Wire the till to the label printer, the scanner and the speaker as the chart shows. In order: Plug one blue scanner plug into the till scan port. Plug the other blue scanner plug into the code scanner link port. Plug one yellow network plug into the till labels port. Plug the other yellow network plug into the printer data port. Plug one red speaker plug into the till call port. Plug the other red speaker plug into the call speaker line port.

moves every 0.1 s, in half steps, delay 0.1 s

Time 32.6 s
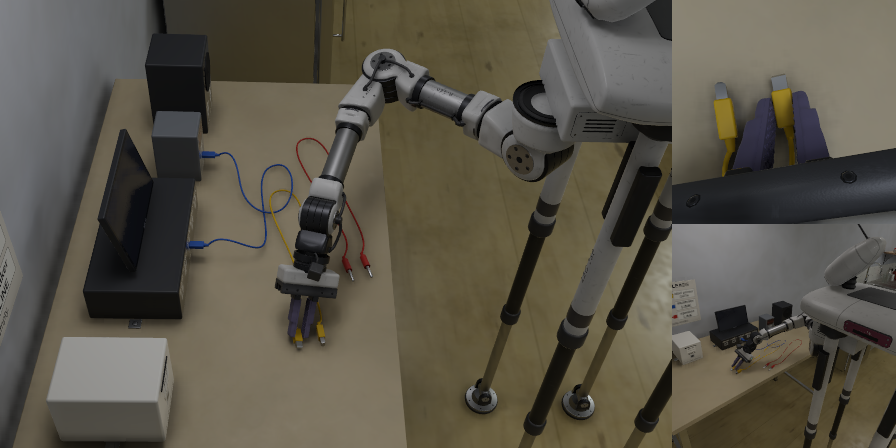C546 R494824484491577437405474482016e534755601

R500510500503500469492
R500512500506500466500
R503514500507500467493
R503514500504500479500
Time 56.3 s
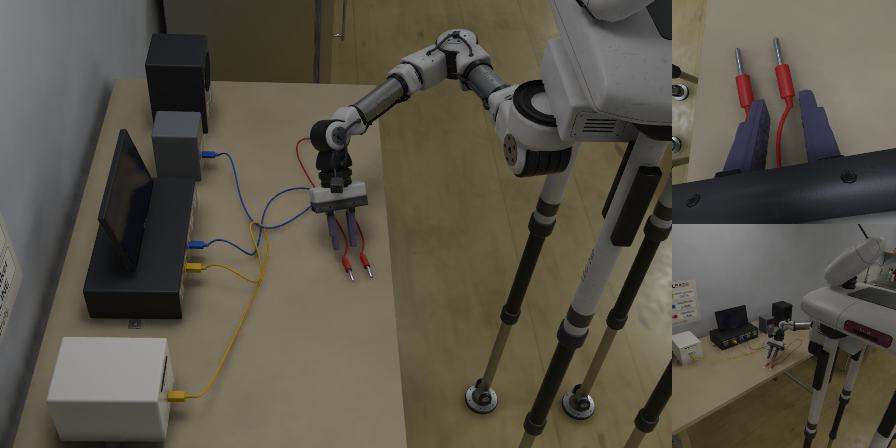C546 R517819534518580442404500471026e573758627

R507522467
R506524480
R503522492
R500518497
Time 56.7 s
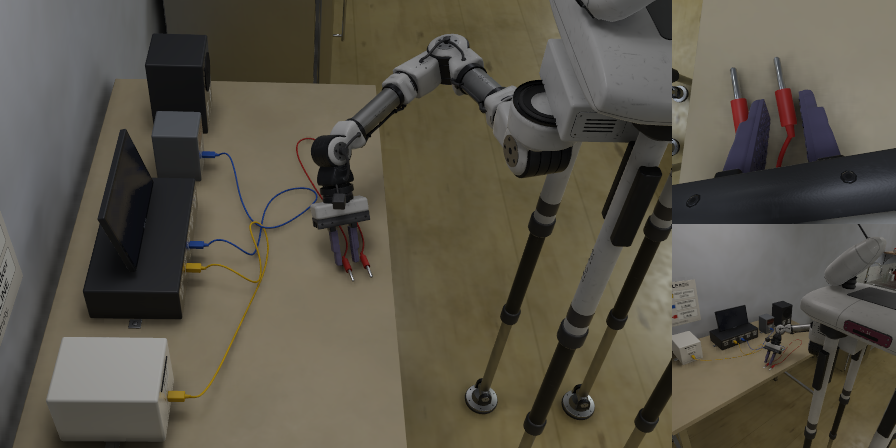C546 R518823530518580442405500470026e571760626

R500514500
hold
hold
R500504500501498501474
hold
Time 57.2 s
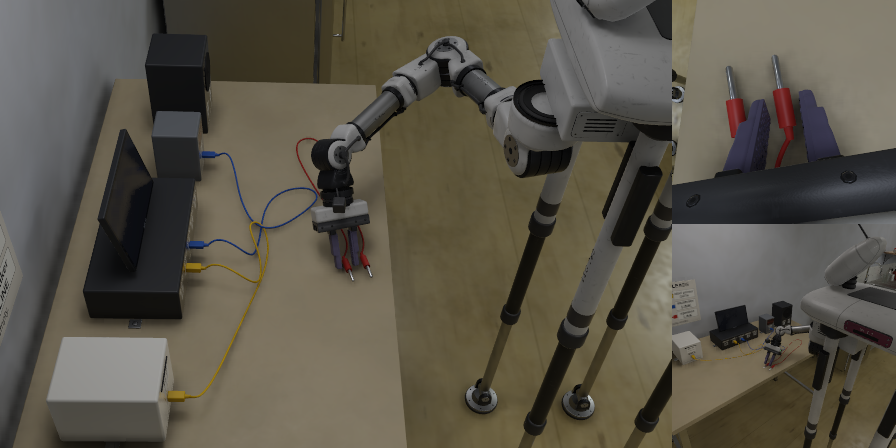C546 R518824529518579442405500470026e570761626

hold
hold
R499504499500502500500
hold
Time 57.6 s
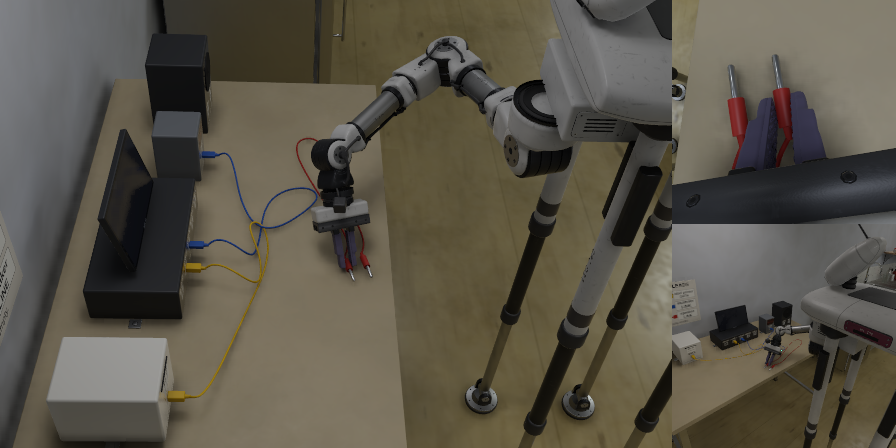C546 R518824530519580443405500469013e570761626

hold
hold
R497494500
R494484500500504500500
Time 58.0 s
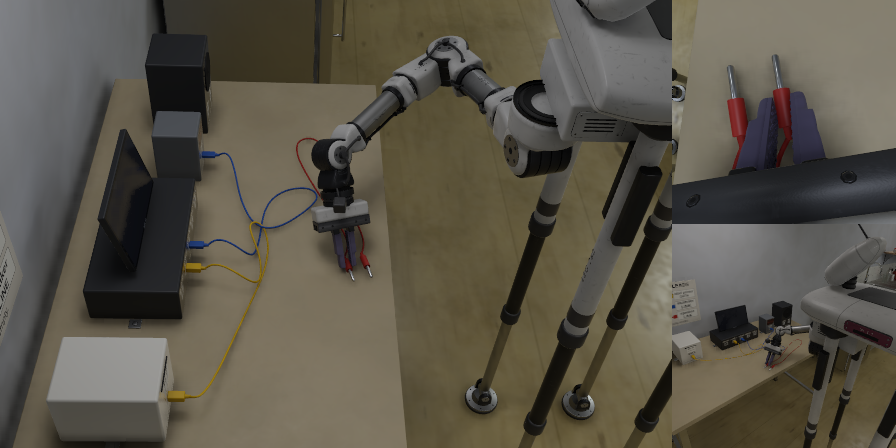C546 R518824530518580443405500470013e570761626

R484468504500514500500
R473460513497526500500
R459460521497538500500
R446466526497550500500
